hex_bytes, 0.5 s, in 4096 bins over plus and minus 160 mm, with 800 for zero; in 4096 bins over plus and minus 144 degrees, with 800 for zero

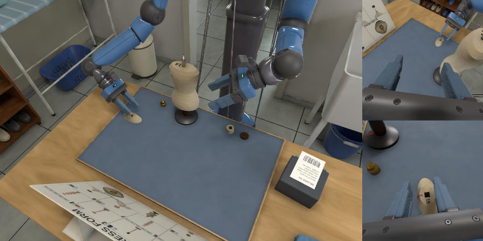R -241 763 685, 64 61 -46, -48 -15 -86, 40. L 72 554 538, -84 54 5, 7 0 100, 70. Base. Camera 821, -4 78 63, 100 5 0

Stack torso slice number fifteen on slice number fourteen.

73E77A8B17F28067ECCC4800800800800800800419800800800
